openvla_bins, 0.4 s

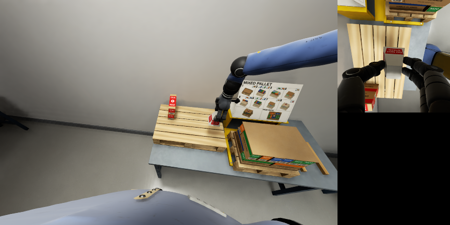R 332 19 813, 0 64 77, -14 76 -63, 41, tips 0 -32 176, 15 32 178, -15 31 178. Base. Camera 995, 0 -64 -77

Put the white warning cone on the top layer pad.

201 146 109 128 128 128 45 128 128 128 128 127 128 128 128 128 128 128 128
